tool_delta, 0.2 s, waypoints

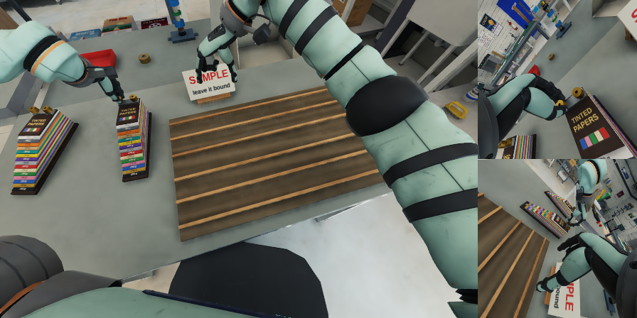R -63 272 381, 0 100 0, -100 0 -1, 50, tips 13 -3 104, 12 82 105, 5 36 62. L -354 331 391, 0 100 0, 31 0 -95, 9, tips 12 -28 104, 19 -49 105, 6 -52 105. Base. Head 9 49. Camera 424, -3 87 49, 100 3 0

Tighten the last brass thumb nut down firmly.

R500501500500500500499t499501500i500500500m500501499 L500499500500501500491t500499500i500500500m500500500 B500500500
